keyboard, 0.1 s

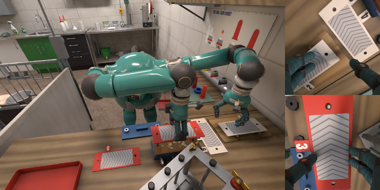R 107 417 326, 0 100 -1, 12 -1 -99, 58, tips 0 -38 145, 12 38 147, -12 38 147. L 361 451 403, 0 100 0, -82 0 57, 64, tips 0 41 145, 12 -41 147, -12 -41 147. Base. Camera 552, -3 60 80, 100 5 0

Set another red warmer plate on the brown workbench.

R> a17 s3 x15 L> d16 w1 e10 z4
